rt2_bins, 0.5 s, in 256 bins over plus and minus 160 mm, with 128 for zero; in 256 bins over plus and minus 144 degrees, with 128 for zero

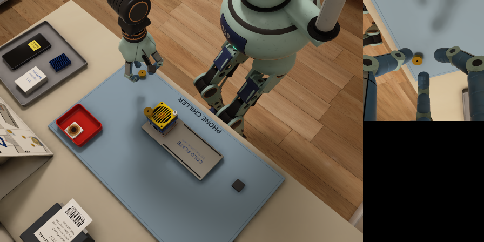R 418 51 106, 0 0 -100, 84 -54 0, 34, tips 0 -25 146, 21 13 146, -22 13 146. Base. Camera 602 598 888, -23 -40 -89, -86 51 -1

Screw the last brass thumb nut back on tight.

0 115 92 98 128 128 170 194 128 128 128 128 128 128 128 128 128 128 128 128
